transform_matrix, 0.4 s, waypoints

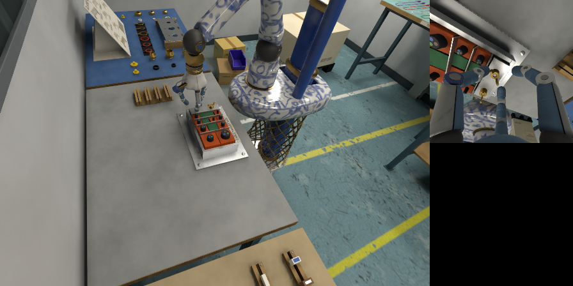R 445 142 98, 0 0 -100, 0 -100 0, 45, tips 0 -32 147, 26 15 146, -25 15 146. Base. Camera 646 827 705, -27 -59 -77, -94 34 7
matrix: 1.000 0.001 0.000 0.445 0.001 -1.000 -0.003 0.142 0.000 0.003 -1.000 0.098; gripper: 0.045; thumb: 0.000 -0.032 0.147; index: 0.026 0.015 0.146; middle: -0.025 0.015 0.146
base: 0.000 0.000 0.000

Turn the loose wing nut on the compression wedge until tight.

matrix: 1.000 0.000 0.002 0.431 0.000 -1.000 -0.002 0.144 0.002 0.002 -1.000 0.112; gripper: 0.044; thumb: 0.000 -0.030 0.146; index: 0.027 0.015 0.146
